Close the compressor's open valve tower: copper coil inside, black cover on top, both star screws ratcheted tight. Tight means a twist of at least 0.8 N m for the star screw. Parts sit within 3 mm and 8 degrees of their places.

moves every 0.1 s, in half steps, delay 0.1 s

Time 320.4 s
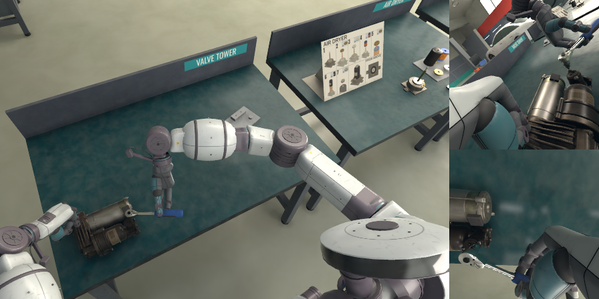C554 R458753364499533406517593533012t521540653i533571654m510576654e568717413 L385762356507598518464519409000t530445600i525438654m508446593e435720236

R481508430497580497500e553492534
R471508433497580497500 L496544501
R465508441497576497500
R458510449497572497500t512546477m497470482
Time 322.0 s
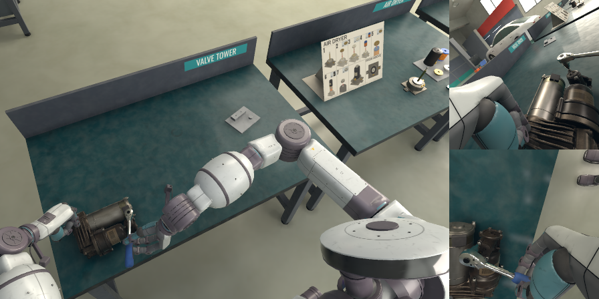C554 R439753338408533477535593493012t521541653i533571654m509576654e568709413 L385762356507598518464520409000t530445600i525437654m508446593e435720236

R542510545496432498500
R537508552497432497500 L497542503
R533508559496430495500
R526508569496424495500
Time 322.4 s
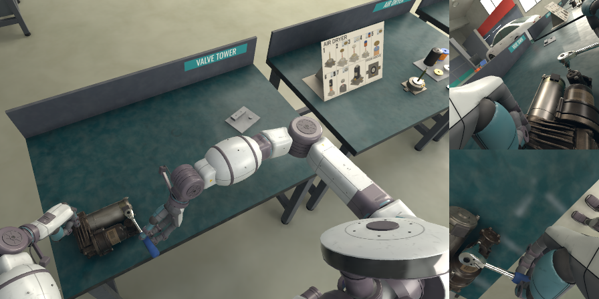C554 R450753344431533436534593511012t521541653i533571654m509576654e580716421 L385762356507598518464520409000t530445600i526437655m508446593e435720236

R518510576496420495500
R508512579497420497500
R495510576497422497500 Li499496501
R486510571499426496500t512546477i498488496m498471483e407472437 L496544501
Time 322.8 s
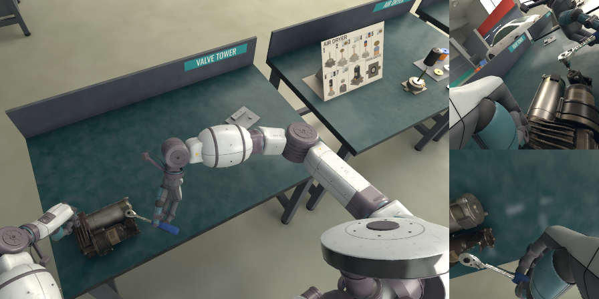C554 R457753358476533409524593528012t521541652i533571654m509576654e576720418 L385762356507598518464519409000t530445600i526437654m508446593e435720236

R478510562499434496500e404450426
R478508549499448496500e412444427
R483506530500470497500e444462450
hold
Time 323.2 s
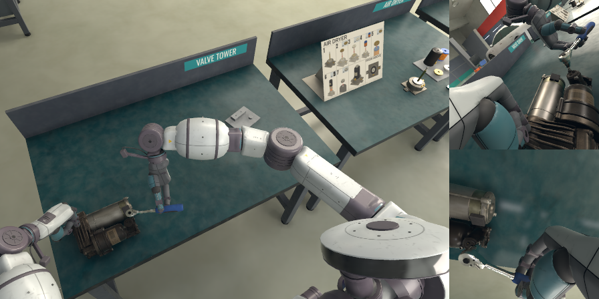C554 R458753370521532408509593535012t521541652i533571654m509576654e558712404 L385762356507598518464520409000t530445600i525437654m508446593e435720236

R493510504
hold
R495510497500506497500
R500510482500524497500
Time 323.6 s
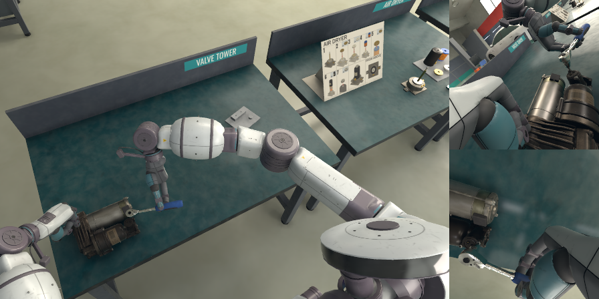C554 R457753371525532409507593535012t521541652i533571654m509576654e555710402 L385762356507598518464520409000t530445600i525437654m508446593e435720236

R504510463500544497500
R504508448500562497500 Li499496500
R498508434500574497500
R490508431499578496500e577494550
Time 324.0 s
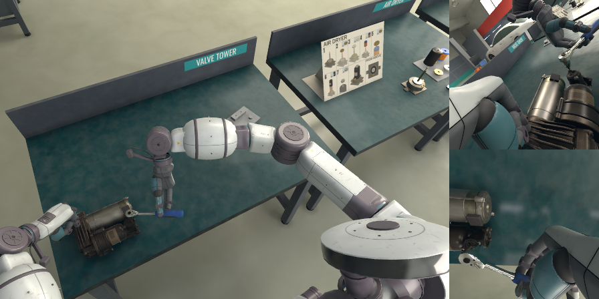C554 R458753364499533406517593532012t521541652i533571654m509576654e569713414 L385762356507598518464520409000t530445600i525437654m508446593e435720236

R480508431497580497500e553476534
R470508434497580497500e534446519 L496544501
R464508444497574497500e507430502
R459508453497568497500
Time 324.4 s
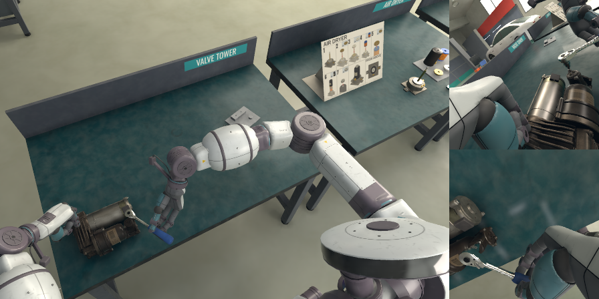C554 R454753349447533422531593518012t521541652i533572654m509576654e581707422 L385762356507598518464520409000t530445600i525437654m508446593e435720236

R456510459497564497500
R452510464497562497500
R447510471497562497500
R444510476499560496500
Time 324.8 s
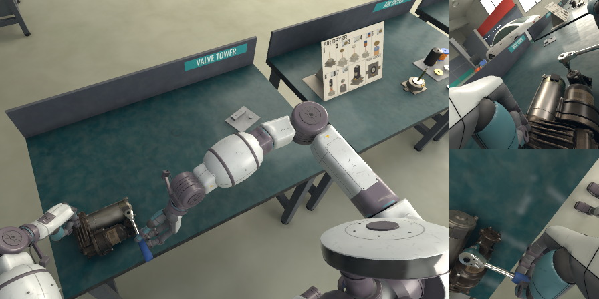C554 R444753340417532455535594501012t521541652i533572654m509576654e575691417 L385762356507598518464520409000t530445600i525437654m508446593e435720236

R444510482499560496500e433448434
R444510489497558497500e433498444
R452510495496548498500e447544466 Le502508499
R485510504496512498500e490580513
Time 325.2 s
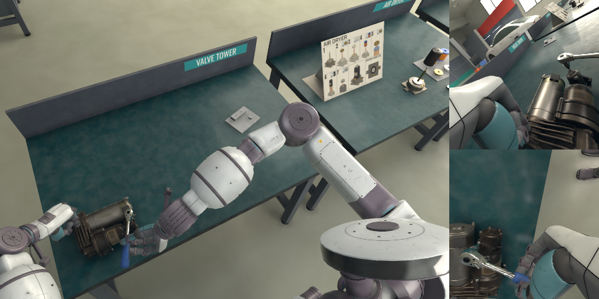C554 R433753337405532494533594487012t521541653i533572654m509576654e561680403 L385762355507598519464520409000t530445600i525437654m508446593e435720236

R523508512496472498500e543592558
R547508523496446498500e571580574
R551508531496436498500 L497542503
R548508536496434498500
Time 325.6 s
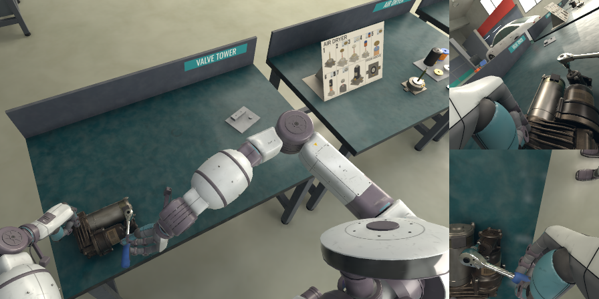C554 R437753337407533484535593491012t521541652i533572654m509576654e566695410 L385762356507598519464520409000t530445600i525438654m508446593e435720236

R543508543496434498500e565580548
R541510550496434498500e552586535
R536510556496432498500
R529508561496430498500
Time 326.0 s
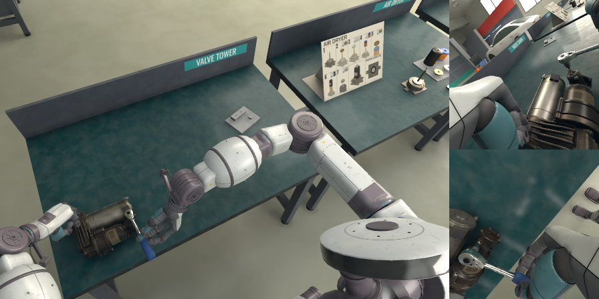C554 R448753343426533442536593508013t521541652i533572654m509576654e579709420 L385762356507598518464520409000t530445600i525437654m508446593e435720236

R522510568497426497500
R514510574497422497500
R504510577497422497500
R494512578499422498500
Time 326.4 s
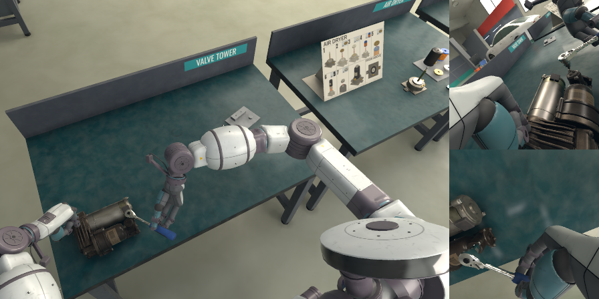C554 R457753355466534412527593525012t521541652i533571654m509576654e578717420 L385762356507598518464519409000t530445600i525437654m508446593e435720236

R484512572499426498500
R477508560499436496500 L496544501
R481508536499460496500 Li499495501
R493508498500502497500
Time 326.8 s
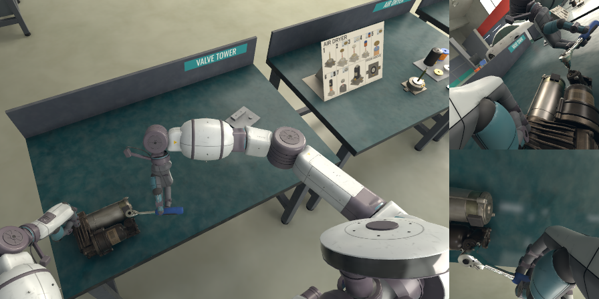C554 R458753369515533407511593534012t521541652i533571654m509576654e561715407 L385762356507598518464519409000t530446600i525438654m508446593e435720236

R503510466502540499500
R506510444502566499500
R498510434500576497500
R490508431497578497500
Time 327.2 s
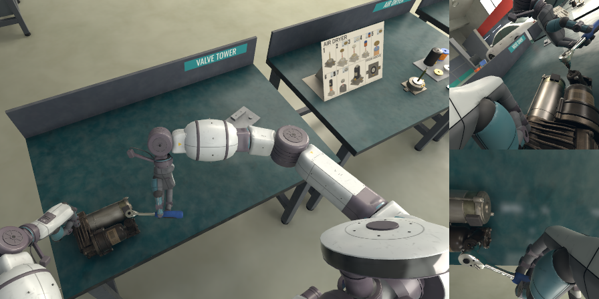C554 R458753363496534406518593532012t520541652i533571654m509576654e569718414 L385762356507598518464520409000t530446600i525438654m508446593e435720236

R479508430497580497500 Li499494501
R470508434497580497500 Li499495501
R460508442497576497500
R457508450497570497500
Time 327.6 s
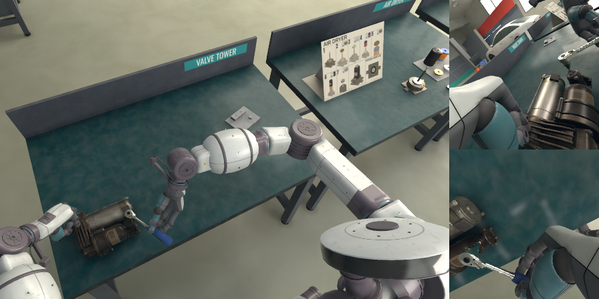C554 R453753348445533423532593517012t521541652i533571654m509576654e581718421 L385762355507598518464520409000t530446600i525437654m508446593e435720236

R452510457497568497500
R447510463497568497500e448456468
R445510470497566497500e437492458
R440510477497566497500e426538447
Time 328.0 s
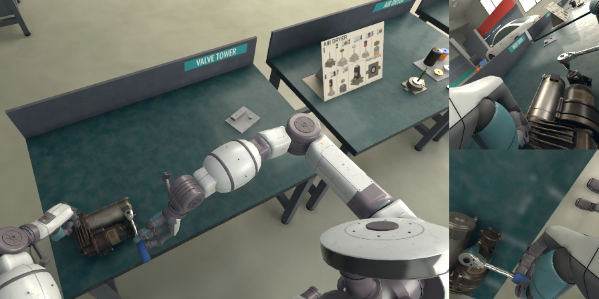C554 R443753340414532460535594500012t521541652i533571654m509576654e574708418 L385762355507598518464520409000t530446600i525437654m508446593e435720236

R438512484497564497500e423540441
R444510492496556498500
R478508502497520500500
R517508512496478498500
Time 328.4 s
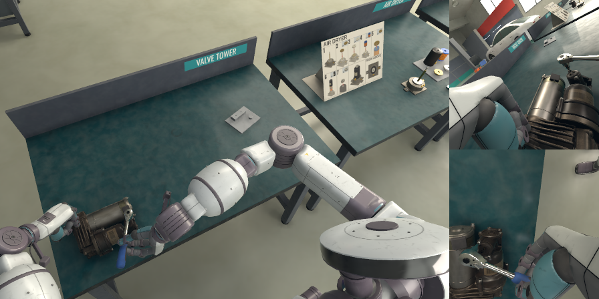C554 R431753337405532501532594485012t521541652i533571654m509576654e559712406 L385762356507598518464520409000t530446600i525437654m508446593e435720236

R545508520496450498500
R553508529496436498500e581514561 L497542505
R553510537496430498500e578514555
R547508544496430498500 L496542501i499495501
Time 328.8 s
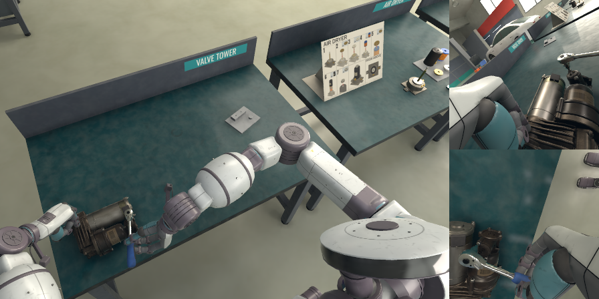C554 R439754338409533474535593494012t521541652i533571654m509576654e569714414 L385762356507598518464520409000t530445600i525438654m508446593e435720236

R543510550497430497500
R537508558497428497500
R529508564496426495500
R523508572496422495500
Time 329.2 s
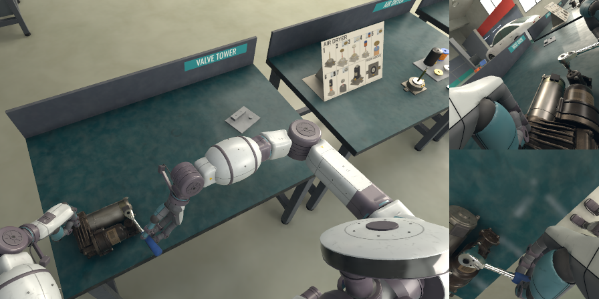C554 R451753345434533433534593513012t521541652i533571654m509576654e580720421 L385762356507598518464520409000t530445600i525437654m508446593e435720236

R514510577497420497500
R504510577497420497500
R492510576497422497500
R483510568497428497500e404460434
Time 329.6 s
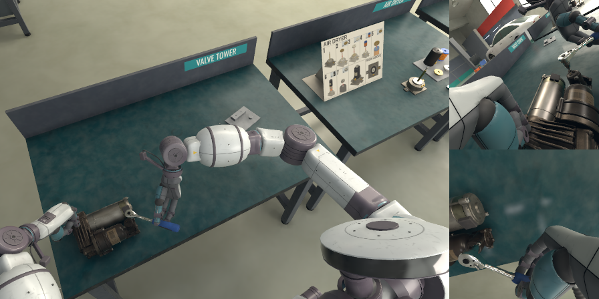C554 R458753359481534408523593529012t521541652i533571654m509576654e574722417 L385762356507598518464519409000t530445600i525438654m508446593e435720236

R479510556500438497500e404452426
R484506528500468497500
R497508490500512497500
R505510462500546497500 Li499495501
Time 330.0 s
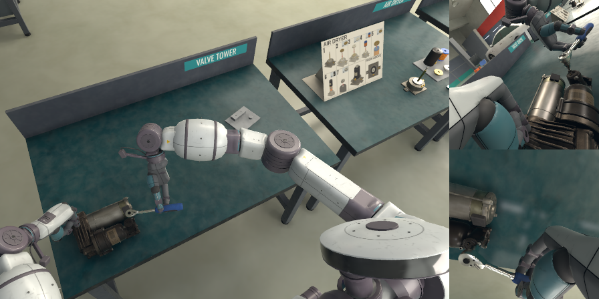C554 R457753370520533408510593535012t521541652i533571654m509576654e558715405 L385762356507598518464520409000t530445600i525437654m508446593e435720237

R505508447500566497500
R497508433500576497500
R489508429499580498500
R477508431497580497500 Li499494501
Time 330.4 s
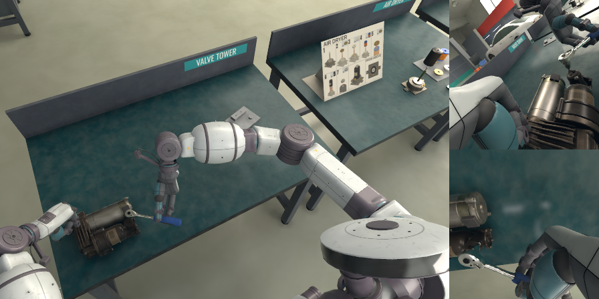C554 R457753359480534408523593529012t521541652i533571654m509576654e575720417 L385762356507598518464519409000t530446600i525438654m508446593e435720236

R468508436497578497500 Li499495501
R460508442497574497500e500458503
R457510450497570497500 L496544501
R451508460497568497500
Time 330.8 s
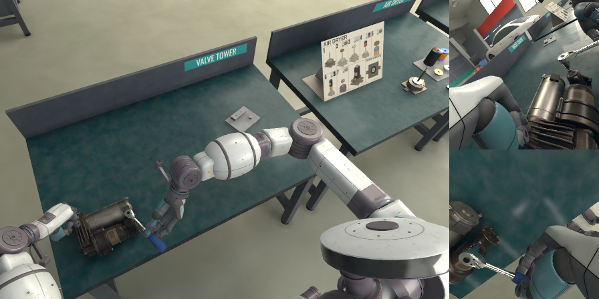C554 R450753345433533433534593512012t521541652i533571654m509576654e581716421 L385762356507598518464520409000t530446600i525437654m508446593e435720236

R448510465497566497500e448454468
R442510470497566497500e432496455
R438512475497566497500e424540446
R440510484496562498500e428536443
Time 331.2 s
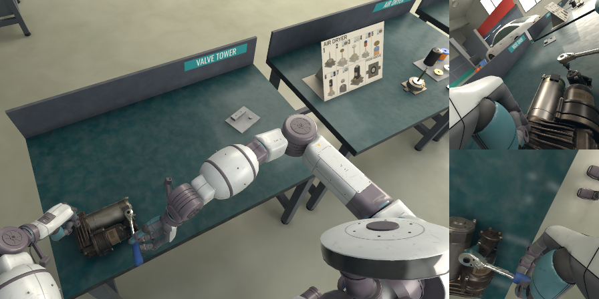C554 R439753338409532473535594495012t521541652i533572654m509576654e570708415 L385762356507598518464520409000t530446600i525437654m508446593e435720236

R447508492496554498500
R466506499496534498500
hold
hold
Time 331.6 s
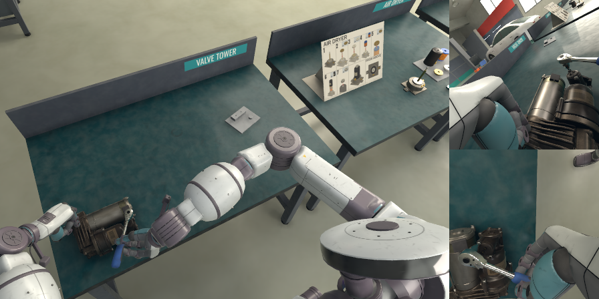C554 R430754337406532507531594483012t521541652i533571654m509576654e557711404 L385762356507598518464520409000t530446600i525437654m508446593e435720236

hold
R514510507497478497500
R534510513497456497500e555510548
R551508521496442498500e572504560
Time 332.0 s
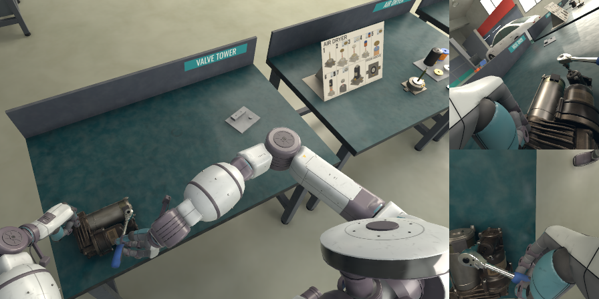C554 R431754337405532503532594484012t521541652i533571654m509576654e559711405 L385762356507598519464520409000t530446600i525437654m508446593e435720236

R551508528496436498500e579508559 L497542503
R550508536496432498500e576512552
R545508543496432498500
R542506551495430497500
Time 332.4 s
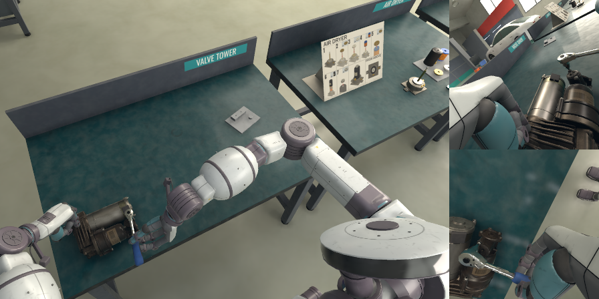C554 R443754340414533461536593500012t521541652i533572654m509576654e574712417 L385762356507598518464520409000t530446600i525437654m508446593e435720236

R536508556496428495500i499487495m498471484
R531508563497426497500
R521510570497422497500
R514510574497420497500i498489495m500472485
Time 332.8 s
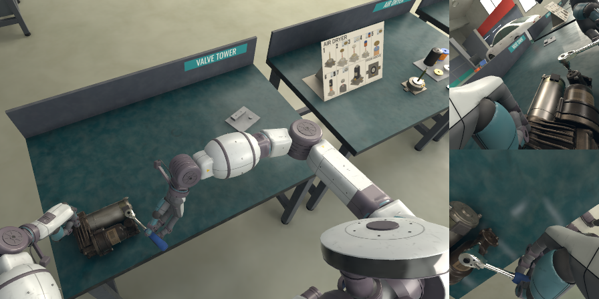C554 R453753349445534424532593518012t520541652i534571654m507576654e581720421 L385762356507598518464520409000t530446600i525437654m508446593e435720236

R504510574497420497500
R493508573499422496500
R483508568499428496500e402462431
R479506556499440496500e402456425
